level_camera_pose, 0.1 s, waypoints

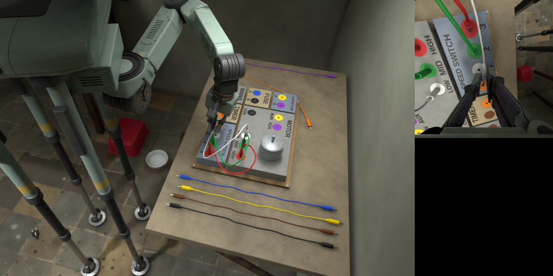R 25 771 718, -13 99 5, -89 -14 44, 11. Base. Camera 845, 0 76 65, 100 0 0
R506693430487599505411486544011 B500500500

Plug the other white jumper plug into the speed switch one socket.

R510694435488599506411486544000
